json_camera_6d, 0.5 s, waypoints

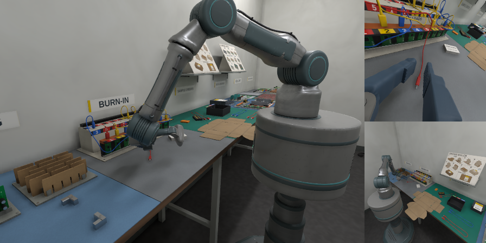R -137 86 813, -9 26 96, 99 -11 13, 22. Base. Camera 1177, 0 -96 -27
{"arm": {"position": [-0.137, 0.086, 0.813], "rotation": [-0.138, -0.960, 0.243, 0.986, -0.110, 0.127], "gripper": 0.022}, "base": [0.000, 0.000, 0.000]}

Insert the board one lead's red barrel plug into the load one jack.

{"arm": {"position": [-0.136, 0.123, 0.830], "rotation": [-0.147, -0.961, 0.235, 0.986, -0.124, 0.110], "gripper": 0.022}, "base": [0.000, 0.000, 0.000]}
